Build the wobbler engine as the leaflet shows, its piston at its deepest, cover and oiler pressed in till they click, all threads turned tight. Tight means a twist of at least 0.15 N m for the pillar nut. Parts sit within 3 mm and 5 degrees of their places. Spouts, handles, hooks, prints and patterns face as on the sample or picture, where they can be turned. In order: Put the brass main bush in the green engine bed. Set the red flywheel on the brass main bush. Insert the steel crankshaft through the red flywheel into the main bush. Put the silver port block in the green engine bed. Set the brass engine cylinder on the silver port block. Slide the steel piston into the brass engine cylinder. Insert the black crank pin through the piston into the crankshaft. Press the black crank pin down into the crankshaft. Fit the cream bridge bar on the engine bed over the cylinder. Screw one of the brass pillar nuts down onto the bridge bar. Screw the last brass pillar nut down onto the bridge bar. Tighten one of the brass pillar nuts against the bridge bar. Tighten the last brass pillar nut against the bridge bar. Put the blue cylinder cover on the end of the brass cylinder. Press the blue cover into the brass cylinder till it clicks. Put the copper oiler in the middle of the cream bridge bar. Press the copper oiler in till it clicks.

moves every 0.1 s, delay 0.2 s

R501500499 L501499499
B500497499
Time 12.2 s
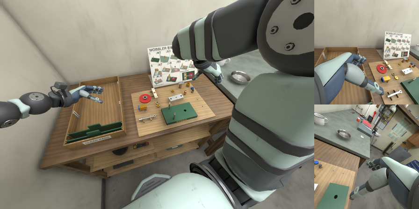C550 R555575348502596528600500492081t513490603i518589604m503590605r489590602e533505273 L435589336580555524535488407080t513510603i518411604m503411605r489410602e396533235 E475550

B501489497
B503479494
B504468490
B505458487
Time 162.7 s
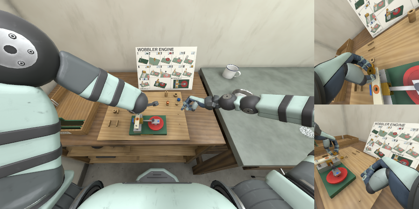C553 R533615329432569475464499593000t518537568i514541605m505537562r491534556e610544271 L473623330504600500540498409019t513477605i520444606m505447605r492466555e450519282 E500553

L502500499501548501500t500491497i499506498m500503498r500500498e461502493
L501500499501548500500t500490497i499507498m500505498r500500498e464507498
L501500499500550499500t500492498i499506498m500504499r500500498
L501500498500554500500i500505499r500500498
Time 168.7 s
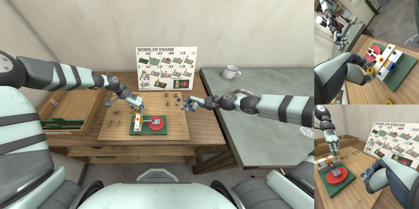C553 R534615329432569475464499593000t518537568i514541605m505537562r491534556e611544270 L474623331500600500401500515016t512475604i520445605m505448604r492465548e425531289 E500553

L498499497499557500500
L498500497499556501500
L498500498500548501500
L497499498500528501500
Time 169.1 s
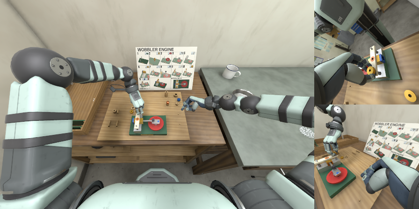C553 R534615329432569475464499593000t518537568i514541605m505537562r491534556e611544270 L474623331499600501455499589016t513475604i520445605m504448605r492464547e443537298 E500553

L497499498500509500500
hold
hold
Lt501492498i499505499m500503499
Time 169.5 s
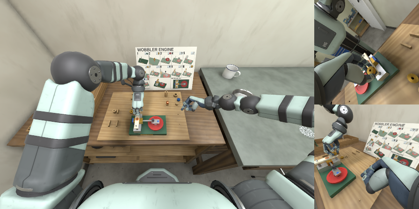C553 R533615329432569475464499593000t518537568i514541605m505537562r491534556e610544271 L474623331499600501499499600016t513475604i520445605m505448604r492464547e455539299 E500553

Lt501498500i500501500m500501500
Lt500501500i500499500m500499500
L497500499500495501500
L497500499501476500500t501501500i500499500m500499500
L498500499501455500500i500499500m500499500
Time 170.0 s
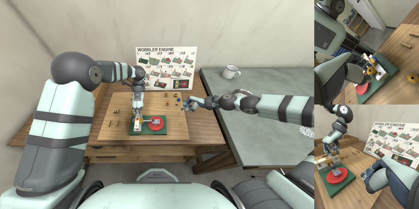C553 R533615329432569475464499593000t518537568i514541605m505537562r491534556e611544271 L474623331499600500500500600018t512477605i520444606m504447605r492464547e455539299 E500553

L498499498500444500500t501503500i500496500m500496500
L498499498500443500500t500504500m500496500
L499499499500443500500t500503500m500497499
L500499498501444500500e458487479
